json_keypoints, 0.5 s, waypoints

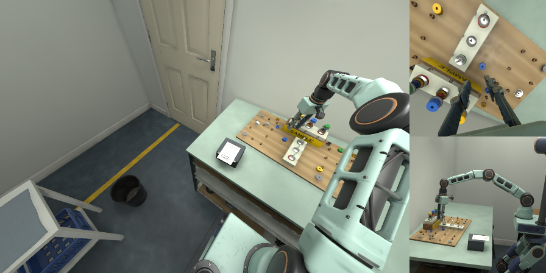R 697 96 113, 5 4 -100, -69 72 -1, 41. Base. Camera -20 181 672, 50 38 -78, 61 -80 0
{"arm": {"points": [691.4, 91.9, 233.0, 718.2, 74.6, 113.4, 676.3, 118.3, 113.0]}, "base": [0.0, 0.0, 0.000]}

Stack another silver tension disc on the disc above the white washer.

{"arm": {"points": [712.8, 194.6, 225.8, 745.4, 180.4, 107.2, 711.1, 230.3, 107.3]}}
